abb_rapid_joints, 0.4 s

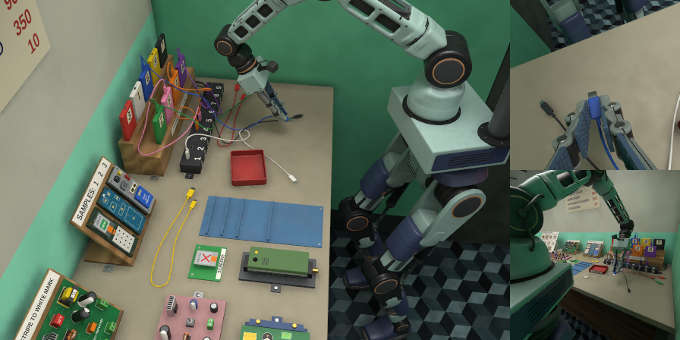R joints 20 54 -12 86 4 74 -10, 383 -218 86, -51 18 -84, 38 92 -3, 15. Torso joints 398. Base. Camera 676 949 1044, -13 -69 -71, -98 18 0
MoveAbsJ [20.2,53.8,-12.3,85.6,4.1,74.0,-9.7], vmax, fine, tool0;
g_MoveTo 14.8;
Set_torso [398.0];
Set_base [0.0,0.0,0.0];

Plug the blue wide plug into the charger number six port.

MoveAbsJ [16.1,40.0,-15.3,103.7,2.8,44.4,-6.0], vmax, fine, tool0;
g_MoveTo 0.0;
Set_base [0.0,0.1,0.0];
